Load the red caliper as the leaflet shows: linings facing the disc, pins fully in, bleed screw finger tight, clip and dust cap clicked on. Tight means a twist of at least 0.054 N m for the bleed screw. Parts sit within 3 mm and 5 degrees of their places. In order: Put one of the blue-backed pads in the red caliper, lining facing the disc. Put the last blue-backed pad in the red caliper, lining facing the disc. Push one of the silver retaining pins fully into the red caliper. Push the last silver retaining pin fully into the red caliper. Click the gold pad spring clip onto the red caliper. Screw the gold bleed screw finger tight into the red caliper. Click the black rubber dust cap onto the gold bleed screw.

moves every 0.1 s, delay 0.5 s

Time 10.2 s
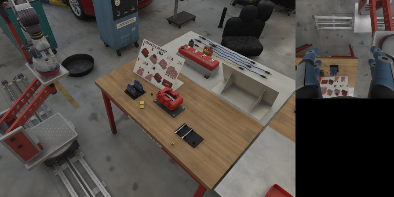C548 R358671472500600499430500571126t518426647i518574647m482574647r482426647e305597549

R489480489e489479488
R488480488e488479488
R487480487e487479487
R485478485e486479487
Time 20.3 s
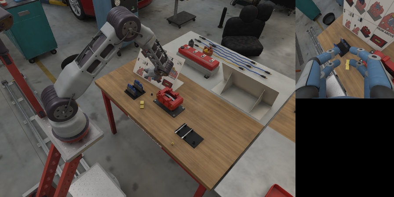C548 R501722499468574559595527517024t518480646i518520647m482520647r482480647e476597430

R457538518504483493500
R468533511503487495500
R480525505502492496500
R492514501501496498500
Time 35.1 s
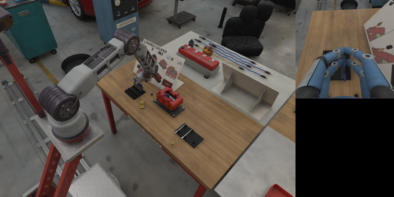C548 R479764535456576547573501568000t518495646i518506646m482507647r482492647e472639465

R502470499
R508458495
R516452490
R527455482
R538461475
R545469471
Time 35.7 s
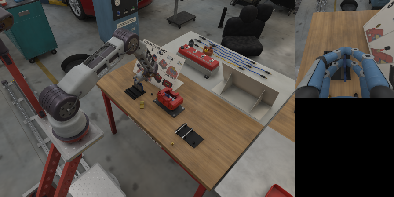C548 R479761535456576547573500568000t518496645i518505645m482507647r482492647e472637464

R547475470
R548480469
R549483468
R550486467
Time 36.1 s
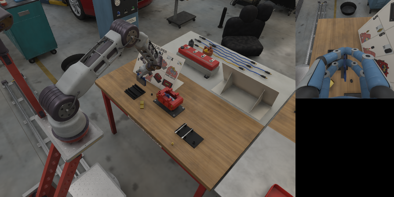C548 R487742529456576547573500568000t518496645i518505645m482507647r482492647e472623458

R550489467
R550493467
R549498468
R540506474
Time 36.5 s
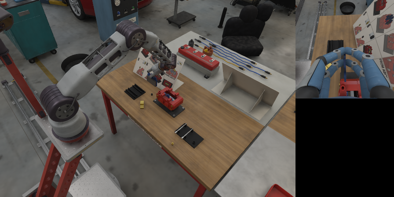C548 R508732516456576547573500568000t518496645i518505645m482507647r482492647e481619446

R529511481
R515509490
R505503497501500499500
hold
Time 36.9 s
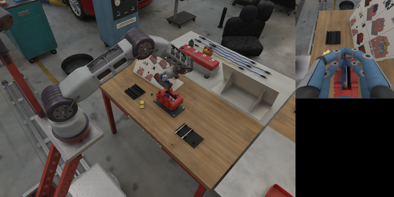C548 R530728502456576547573501568000t518496645i518505645m482507647r482492647e490623436

R500498500500500500500
R500499500
hold
hold
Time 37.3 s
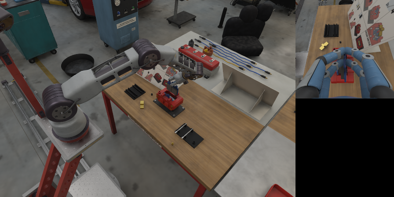C548 R540732495456576547573501568000t518496645i518505645m482507647r482492647e497633431

hold
hold
hold
hold
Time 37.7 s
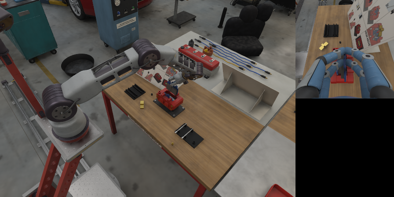C548 R540732495456576547573500568000t518496645i518505645m482507647r482492647e497633431

R499502501
R499505503499501500500
R499510502
R500513501
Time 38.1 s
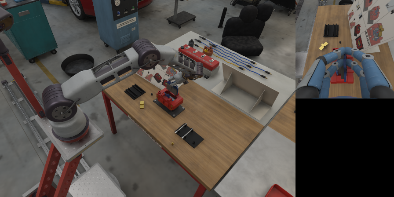C548 R540732495456576547573500568000t518496645i518505645m482507647r482492647e497633431

R501516501
R502517502
R502517501
R502518500
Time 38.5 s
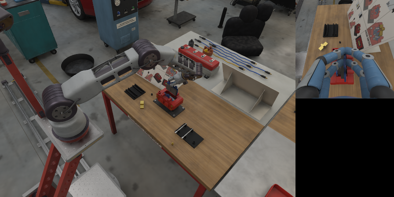C548 R540733496456576547574501567000t518496645i518505645m482507647r482492647e497633431

R501520500
R500523500
R500521500
R500518500
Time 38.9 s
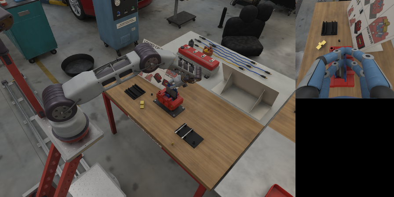C548 R540741496456576547574501568000t518496645i518505645m482507647r482492647e498639432

R500513500
R500508500
hold
hold
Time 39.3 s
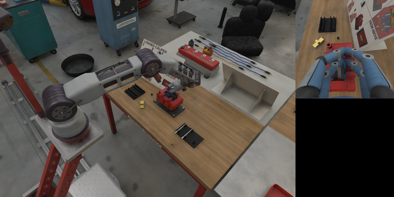C548 R541750496456576547574501568000t518496645i518505645m482507647r482492647e499646433

hold
Rt500524484m500461471r500540471
Rt500516489i500474483m500470480r500531480
R500499500500500501500t500501498i500493496m500491494r500510494
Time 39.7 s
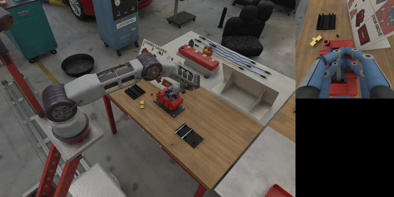C548 R541755496456576547574501567000t518496645i518505645m482507647r482492647e500652433

Rt500490501i500509501m500507499r500494499
Rt500490502i500511502m500509500r500491500
Rm500510501r500491501
Rt500496501m500506501r500494501
R500499499m500502500r500498500
R500488497498502499500t500496500i500505500m500503500r500495500
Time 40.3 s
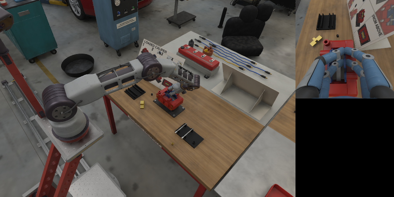C548 R541755496455576547574501567000t518493645i518505645m482508646r482492646e500652433

R500477492494504498500t500495500i500506500m500504500r500493500
R501479476485511497500
R502490460476518495500r500498500
R502498455472522490500
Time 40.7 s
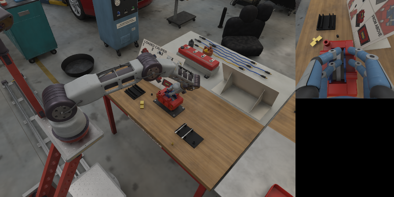C548 R541755496455576547574501567015t518484647i518515647m482517647r482484646e500652433

R501502459473522486500
R500504463476522483500
R501505465481523481500
R501506467488522480500
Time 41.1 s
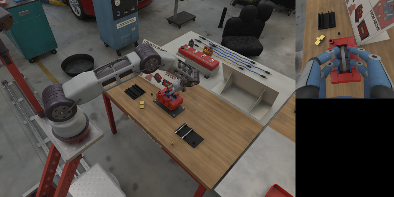C548 R542748489464584540582508557025t518480647i518521647m482521647r482478646e498640432

R500507468496521480500
R500508465505523481500
R501509461513525483500
R502510461517524487500
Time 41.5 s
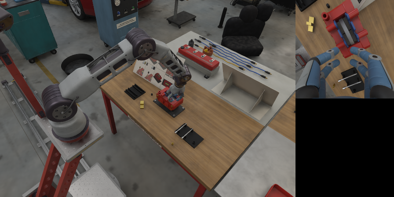C548 R543749471493599514597504524026t518479647i518521647m482521647r482479646e491621431

R501511463519522491500
R502513463522522495500
R503516456526524498500
R503521455527523501500
